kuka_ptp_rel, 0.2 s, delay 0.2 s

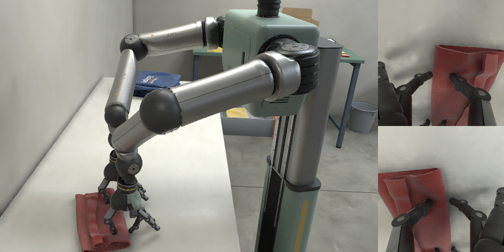R joints 81 15 -123 87 -52 -12 -22, 501 -86 823, 9 0 -100, -99 -7 -9, 33, tips 0 -26 145, 23 103 129, 0 24 146, -23 102 129. L joints 81 15 -124 90 -53 -14 -10, 488 84 824, 10 1 -100, 99 9 10, 33, tips 0 26 145, 23 -103 129, 0 -25 147, -23 -99 132. Torso joints 859. Base. Camera 548 1070 1625, -23 -88 -41, -97 23 5

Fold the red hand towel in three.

R: PTP_REL {A1 -0.05, A2 -0.14, A3 0.00, A4 -0.58, A5 0.09, A6 0.30, A7 -0.33}
R: GRIP(22.5)
R: SET_thumb({thumb_x 0.0, thumb_y 2.0, thumb_z 0.0})
R: SET_middle({middle_x 0.0, middle_y -2.0, middle_z 0.0})
L: PTP_REL {A1 -0.05, A2 -0.14, A3 0.03, A4 -0.59, A5 0.06, A6 0.30, A7 -0.34}
L: GRIP(23.2)
L: SET_thumb({thumb_x 0.0, thumb_y -3.4, thumb_z 0.2})
L: SET_middle({middle_x 0.0, middle_y 2.0, middle_z 0.0})
